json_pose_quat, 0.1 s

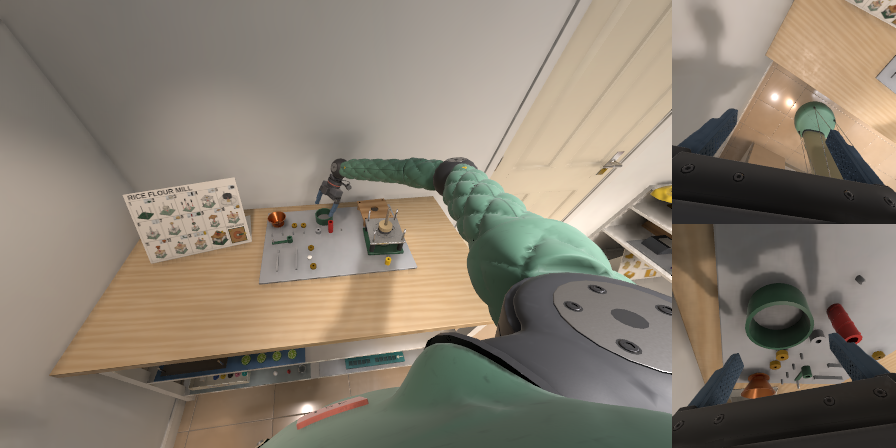R 907 -351 91, -8 46 -89, -98 -18 0, 106. L 588 556 633, 0 0 -100, 0 -100 0, 110. Base. Head -26 45. Camera 136 -35 811, 63 -31 -71, -44 -90 0
{"right": {"position": [0.907, -0.351, 0.091], "rotation": [0.154, -0.747, 0.621, 0.183], "gripper": 0.106}, "left": {"position": [0.588, 0.556, 0.633], "rotation": [0.000, 1.000, 0.000, 0.000], "gripper": 0.110}, "base": [0.000, 0.000, 0.000], "head": [-0.457, 0.779]}

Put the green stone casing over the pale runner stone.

{"right": {"position": [0.908, -0.351, 0.066], "rotation": [0.154, -0.746, 0.621, 0.183]}, "left": {"position": [0.589, 0.557, 0.632], "rotation": [0.000, 1.000, 0.000, -0.001]}}
